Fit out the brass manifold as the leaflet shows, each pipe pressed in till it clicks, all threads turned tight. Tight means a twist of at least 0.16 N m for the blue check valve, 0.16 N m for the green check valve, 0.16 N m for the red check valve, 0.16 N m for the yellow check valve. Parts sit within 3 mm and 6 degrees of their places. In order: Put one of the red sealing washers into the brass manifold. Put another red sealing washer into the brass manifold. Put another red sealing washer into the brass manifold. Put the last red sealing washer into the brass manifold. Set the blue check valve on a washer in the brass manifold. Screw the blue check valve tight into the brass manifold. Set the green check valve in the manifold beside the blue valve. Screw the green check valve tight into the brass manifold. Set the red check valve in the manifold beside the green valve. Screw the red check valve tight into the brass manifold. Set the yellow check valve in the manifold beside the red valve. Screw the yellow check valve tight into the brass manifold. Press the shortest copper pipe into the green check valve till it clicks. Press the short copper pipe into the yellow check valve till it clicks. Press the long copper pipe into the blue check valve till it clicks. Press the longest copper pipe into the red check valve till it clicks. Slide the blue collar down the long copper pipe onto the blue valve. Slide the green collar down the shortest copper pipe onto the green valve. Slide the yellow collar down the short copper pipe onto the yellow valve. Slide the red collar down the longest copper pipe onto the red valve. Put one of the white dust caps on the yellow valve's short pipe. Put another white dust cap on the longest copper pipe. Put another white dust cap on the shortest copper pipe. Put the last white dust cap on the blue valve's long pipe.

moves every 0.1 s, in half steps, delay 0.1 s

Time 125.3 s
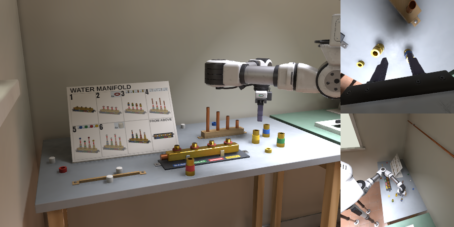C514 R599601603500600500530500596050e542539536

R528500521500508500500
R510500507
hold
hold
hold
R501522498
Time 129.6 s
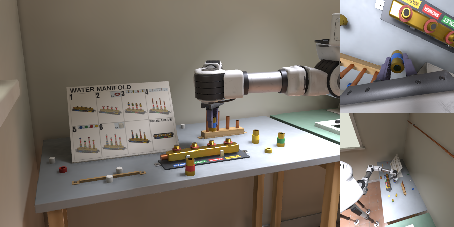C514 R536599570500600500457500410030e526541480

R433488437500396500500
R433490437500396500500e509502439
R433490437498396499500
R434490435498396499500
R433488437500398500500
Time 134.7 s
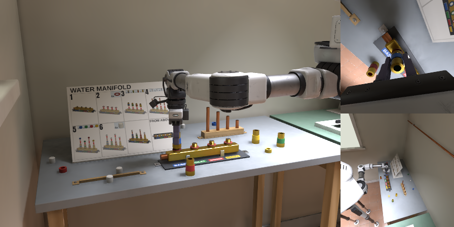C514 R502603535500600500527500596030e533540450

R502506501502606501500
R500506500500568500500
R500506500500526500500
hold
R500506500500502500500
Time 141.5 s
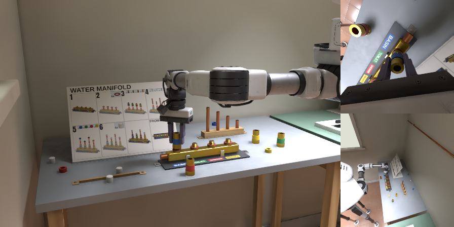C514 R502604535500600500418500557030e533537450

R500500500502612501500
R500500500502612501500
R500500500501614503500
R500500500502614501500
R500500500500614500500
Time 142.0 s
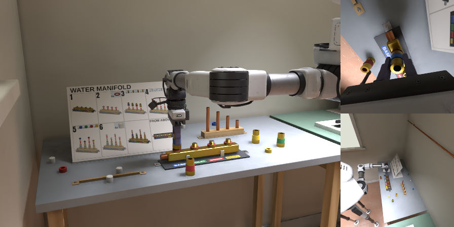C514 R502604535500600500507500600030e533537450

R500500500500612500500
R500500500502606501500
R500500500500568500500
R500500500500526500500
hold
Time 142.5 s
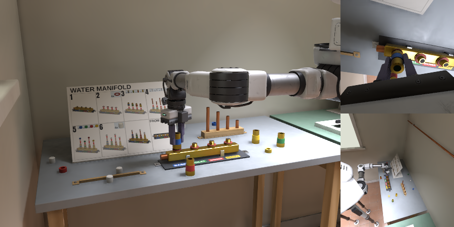C514 R502604535500600500577500564030e533537450

hold
R500500500500500500510
hold
hold
hold
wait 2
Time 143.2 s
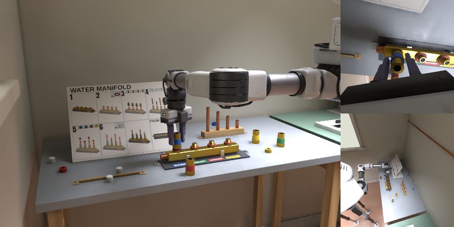C514 R502604535500600500578500563040e533537450

R500500500500492500500e500506500
R500500500500454500500e499508497
R500500500500412500500
R500498500500390500500
R501502498500388500500
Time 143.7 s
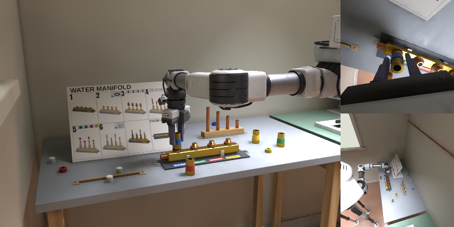C514 R502604535500600500545500589040e533538450

R500500500500388500500
R500500500500386500500
R500500500501386498500
R500500500501386498500
R500500500500386500500
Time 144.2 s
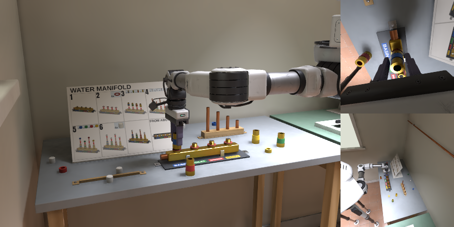C514 R502604535500600500446500584040e533537450

R500500500500388500500e501502498
R502500501500388500500
R500500500500386500500
R500498500500386500500
R500500500500388500500
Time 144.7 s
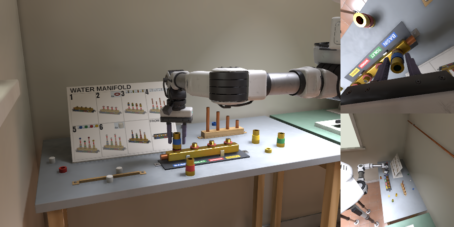C514 R502604535500600500400500496040e533536450

R500500500500388500500e500500500
R500500500500386500500
R500500500501386498500
R500500500501388498500
R500500500500388500500e499502502
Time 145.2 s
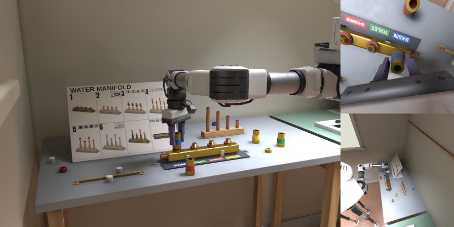C514 R502604535500600500452500412040e533536450

R500500500500386500500
R500500500500386500500
R500500500500386500500
R500500500500388500500
R500500500500388500500
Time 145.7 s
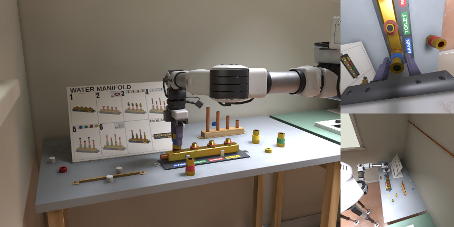C514 R502604535500600500551500414040e533535450

R500500500501386498500
R500500500501394498500e500500500
R500500500498432499500
R500500500
R500500500500496500500
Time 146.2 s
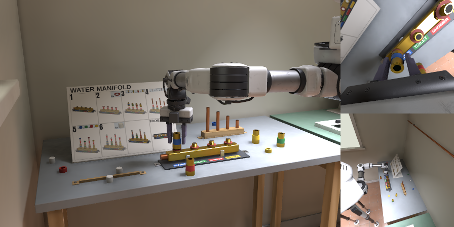C514 R502604535500600500598500478040e533534451

hold
R500500500500502500460
hold
R500500500500500500500
hold
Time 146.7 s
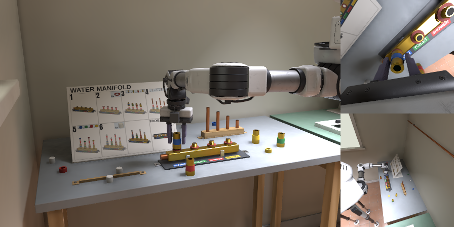C514 R502604535500600500598500478031e533534451

R500500500500508500500
R500500500500546500500
R500500500500588500500
R500500500500608500500
R500500500500612500500
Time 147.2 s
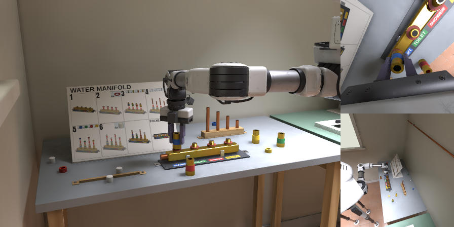C514 R502604535500600500580500440030e533534451

R500500500500614500500
R500500500502614501500
R500500500502612501500e500508500
R500500500500612500500
R500500500502614501500
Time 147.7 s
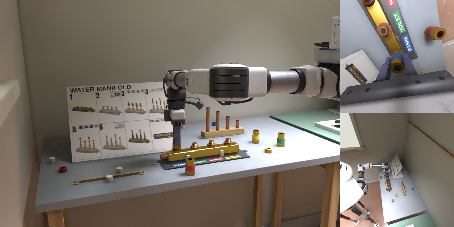C514 R502604535500600500490500401030e533536451

R500500500502614501500
R500500500502614501500
R500500500502614501500
R500500500502614501500
R500500500500612500500
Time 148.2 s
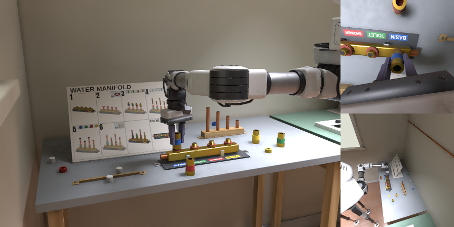C514 R502604535500600500414500449030e533536450

R500500500500612500500
R500500500502614501500
R500500500500614500500
R500500500500614500500e499508502
R500500500502614501500
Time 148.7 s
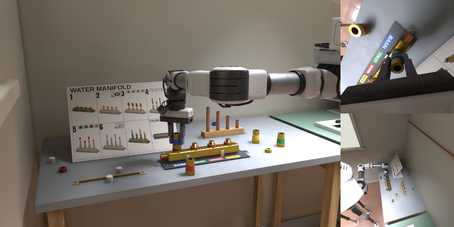C514 R502604535500600500418500557030e533537450

R500500500500614500500
R500500500500612500500
R500500500502612501500
R500500500502614501500
R500500500502614501500
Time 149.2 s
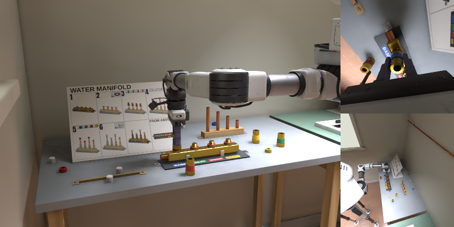C514 R502604535500600500507500600030e533538450

R500500500502614501500
R500500500502606501500
R500500500502566501500
R500500500502526501500
hold
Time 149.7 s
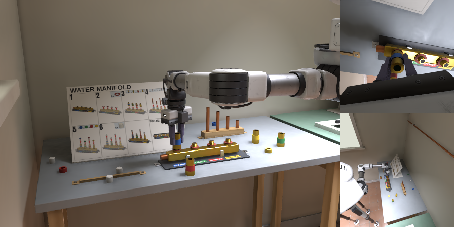C514 R502604535500600500577500564030e533538450

hold
R500500500500498500510
hold
hold
hold
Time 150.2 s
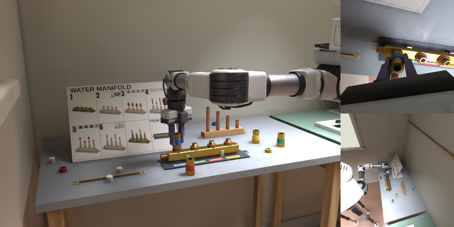C514 R502604535500600500577500563038e533538450

hold
hold
R500500500500494500500
R500500500500454500500
R500500500500412500500
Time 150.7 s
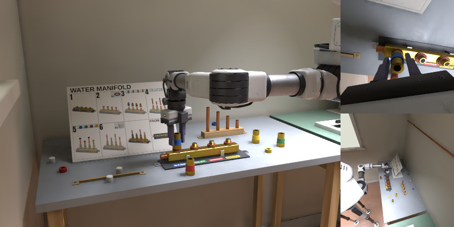C514 R502604535500600500568500573040e533538450

R500500500500392500500e500502500
R500500500500388500500
R500500500500386500500
R500500500500386500500
R500500500501388498500e499504497
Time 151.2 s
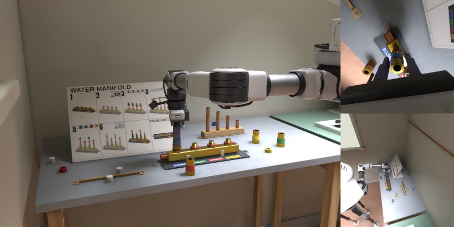C514 R502604535500600500474500597040e533537450

R500500500501388498500
R500500500500386500500
R502502501500386500500
R500498500500388500500
R500500500500388500500
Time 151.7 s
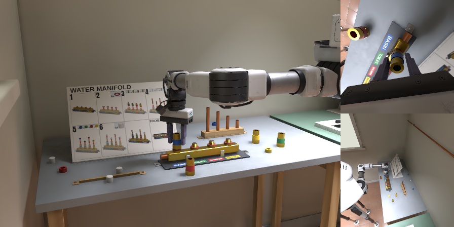C514 R502604535500600500404500527040e533537450

R500500500500386500500
R500500500500386500500
R500500500500386500500e501504498
R500500500500388500500
R500500500501388498500
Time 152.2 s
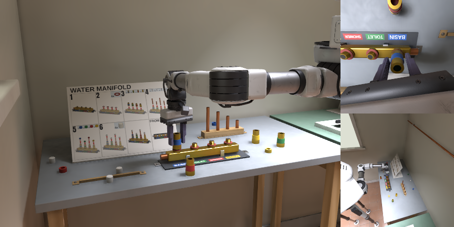C514 R502605535500600500427500431040e533537450

R500498500500386500500
R500500500500386500500
R500500500500388500500
R500500500500388500500
R500500500500386500500e499504502
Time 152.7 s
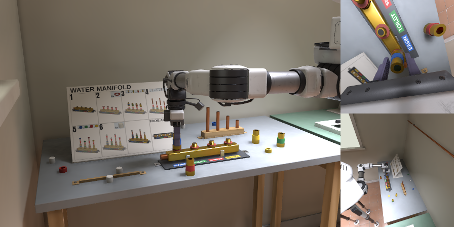C514 R502604535500600500522500402040e533535450

R500500500501386498500
R500500500501386498500
R500500500500386500500
R500500500500394500500
R500500500500434500500
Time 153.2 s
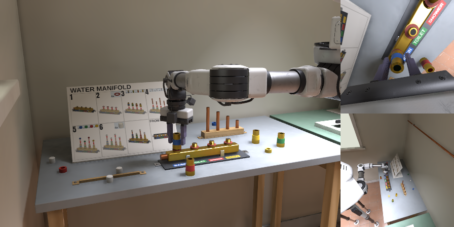C514 R502604535500600500595500468040e533535450

R500500500498476499500
hold
R500500500500500500500
hold
R500500500500500500460
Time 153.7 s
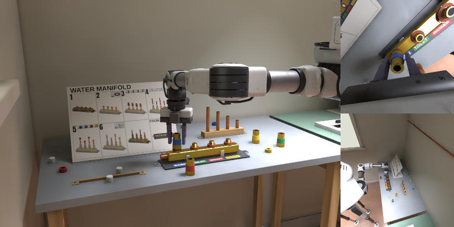C514 R502604535500600500598500479040e533535451

hold
hold
hold
hold
hold
R500500500500508500500
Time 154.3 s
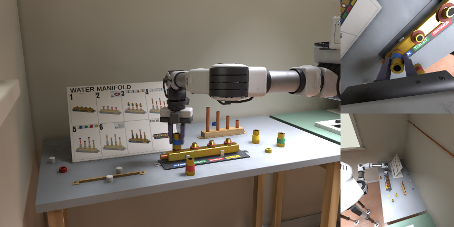C514 R502604535500600500598500479030e533535451

R500500500500546500500
R500500500500588500500
R500500500500608500500
R500500500500612500500
R500500500500614500500
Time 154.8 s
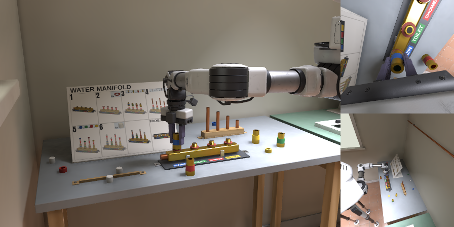C514 R502604535500600500566500425030e533535451

R500500500500614500500e500508500
R500500500502614501500
R500500500502612501500
R500500500500612500500
R500500500502614501500
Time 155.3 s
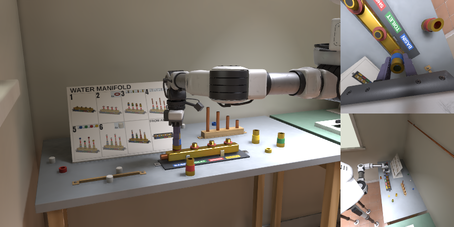C514 R502604535500600500470500405030e533536450

R500500500502614501500
R500500500500614500500
R500500500500614500500
R500500500500614500500
R500500500500612500500
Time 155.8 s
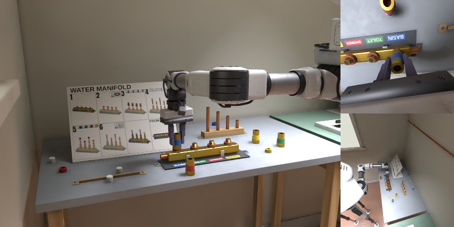C514 R502604535500600500405500468030e533536450

R500500500502612501500
R500500500502614501500
R500500500500614500500
R500500500500614500500
R500500500500614500500
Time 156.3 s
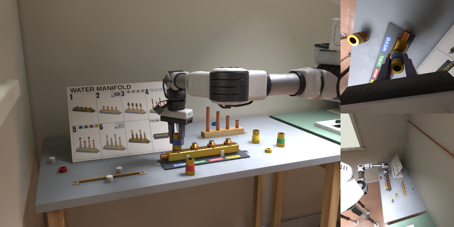C514 R502604535500600500431500572030e533537450

R500500500500612500500
R502500501502612501500
R502500501502614501500
R500500500502614501500
R500500500502614501500
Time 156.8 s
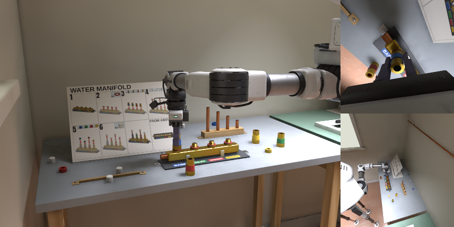C514 R502605535500600500527500596030e533537450

R500500500502606501500
R500500500502568501500
hold
hold
hold
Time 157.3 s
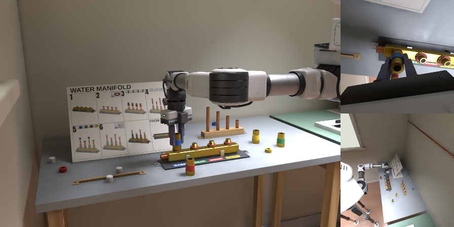C514 R502605535500600500577500563030e533537450

R500500500500500500510
hold
hold
hold
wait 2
R500500500500476500500e500506500
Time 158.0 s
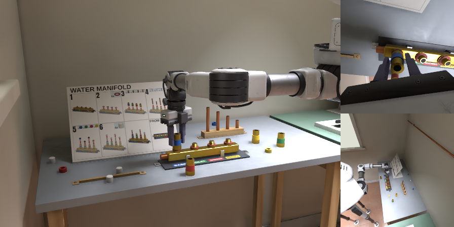C514 R502605535500600500578500563040e533537450

R500500500500432500500
R500500500500398500500
R500500500500388500500
R500500500500388500500e499504497
R500500500500386500500
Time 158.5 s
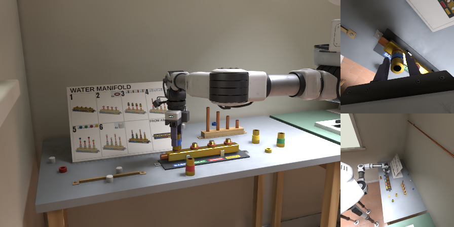C514 R502605535500600500515500599040e533538450

R500500500500386500500
R503504499501388498500
R500500500500388500500
R500500500500386500500
R500498500500386500500
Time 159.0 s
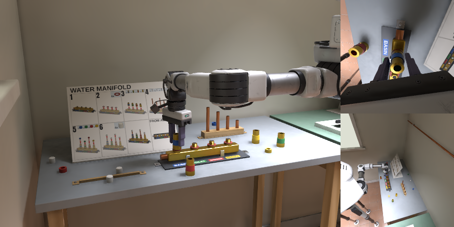C514 R502605535500600499423500564040e533537450

R500500500500386500500
R500500500500388500500
R500500500500388500500
R500498500500386500500e501502498
R500500500500386500500
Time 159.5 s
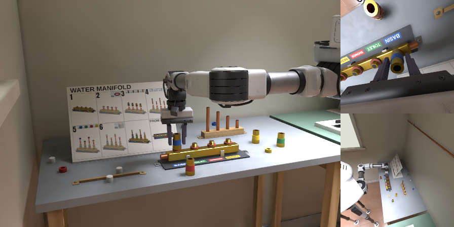C514 R502605535500600500406500466040e533537450

R500500500500388500500
R500498500500388500500
R500500500500386500500
R500500500500386500500e500502500
R500500500500388500500
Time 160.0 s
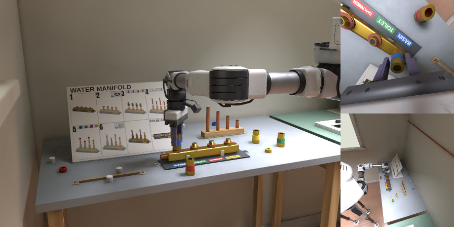C514 R502605535500600500481500402040e533536450

R500500500500388500500
R500500500500386500500
R500500500500386500500
R500500500500388500500e499502502
R500500500500388500500
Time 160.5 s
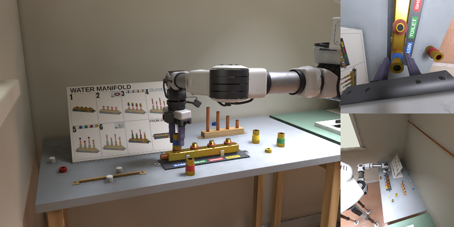C514 R502604535500600500575500434040e533535450

R500502500500412500500
R500502500500456500500
hold
R500500500500498500500
hold
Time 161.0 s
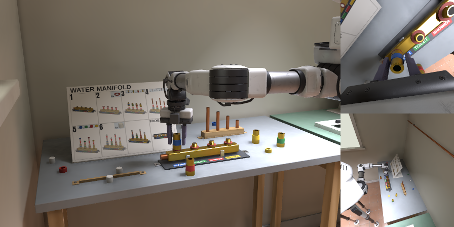C514 R502605535500600500598500478040e533535450

hold
R500500500500502500460
hold
hold
hold
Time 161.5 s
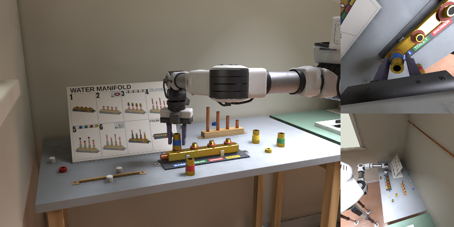C514 R502605535500600500597500478039e533535450

hold
hold
R500500500500522500500
R500500500500562500500
R500500500500594500500
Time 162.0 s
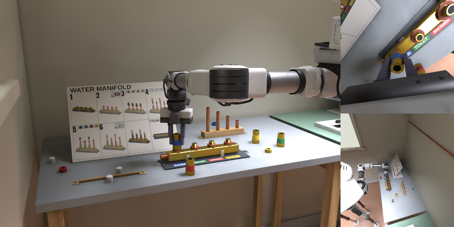C514 R502605535500600500594500466030e533535450

R500500500500604500500
R500500500500604500500
R500500500500606500500
R500500500500606500500
R500500500500606500500
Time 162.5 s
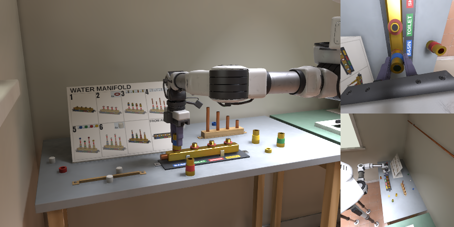C514 R502605535500600500528500404030e533536450

R500500500500606500500e500508500
R500500500500604500500
R500500500500604500500
R500500500502606501500
R500500500502606501500
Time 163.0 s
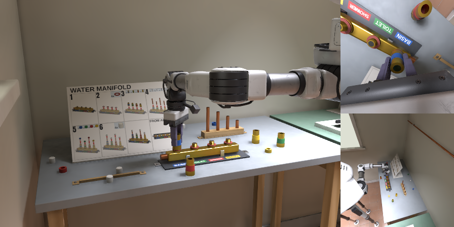C514 R502605535500600500437500422030e533537450

R500500500500606500500
R500500500500606500500
R500500500500604500500
R500500500500604500500
R500500500502606501500
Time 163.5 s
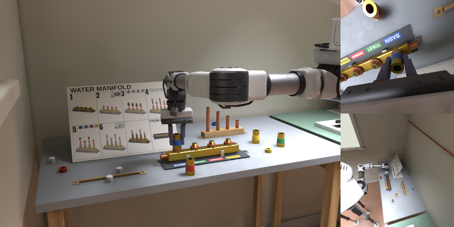C514 R502605535500600500400500507030e533537450

R500500500502606501500
R500500500500606500500
R500500500500606500500
R500500500502606501500
R500500500500608500500
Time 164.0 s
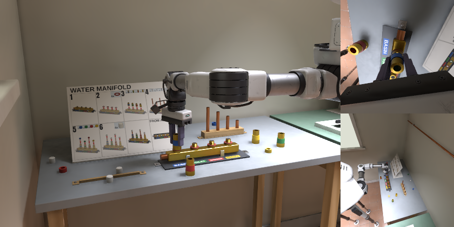C514 R502605535500600500448500585030e533537450

R500500500499608502500
R502500501501586503500
R500500500500544500500
R500500500
hold
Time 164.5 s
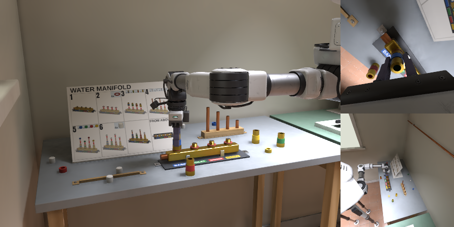C514 R502605535500600500512500599030e533537450

hold
R500500500500522500500
R500500500500540500500
R500500500500532500500
hold
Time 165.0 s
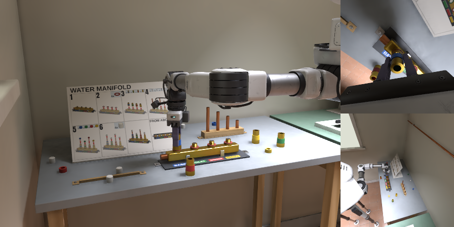C514 R502605535500600500526500597031e533537450

R500500500500504500500
hold
hold
R500500500500502500520
hold
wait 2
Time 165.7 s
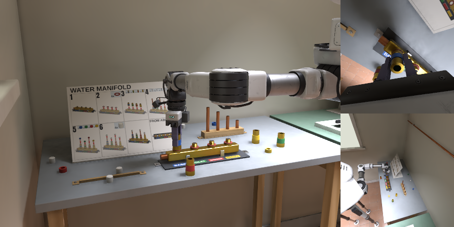C514 R502605535500600500531500595035e533537450

hold
hold
R500494500
R500472500
R504446502
R523432507500504500500e503472499
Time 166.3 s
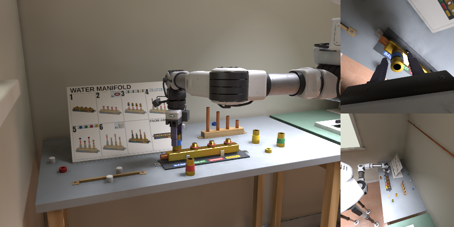C514 R502601535500600500532500595050e533534450

R548434516500510500500
R574458527500522500500
R591484533500530500500
R601502536500534500500
R603508537500534500500
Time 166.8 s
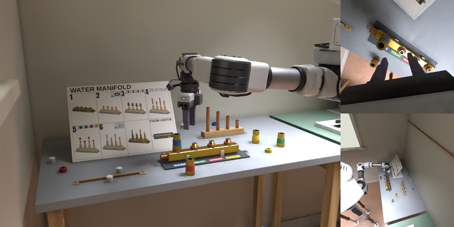C514 R519590541500600500547500588050e533530452

R600512538501534498500
R600512538501534498500
R601514536500534500500
R601512536498534499500
R601512536499534497500
